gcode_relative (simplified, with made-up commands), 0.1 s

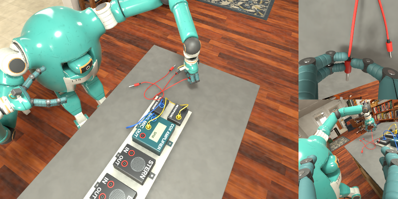R 301 -175 263, 0 99 -13, 92 -6 -40, 126, tips 0 -75 146, 12 74 147, -12 74 147. L 535 399 64, 3 16 -99, -95 33 2, 5, tips 0 12 128, 12 -8 130, -12 -11 130. Base. Camera 906 -242 849, -43 40 -81, 68 74 1

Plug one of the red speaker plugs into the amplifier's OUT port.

T2 G91 G1 X1.7 Y-13.0 Z18.4 A2.5 B1.8 C-7.0 S0.0
T2 M100 (thumb) 0.0 1.0 1.7
T2 M100 (index) 0.0 -0.5 1.0
T2 M100 (middle) 0.0 -1.1 1.0
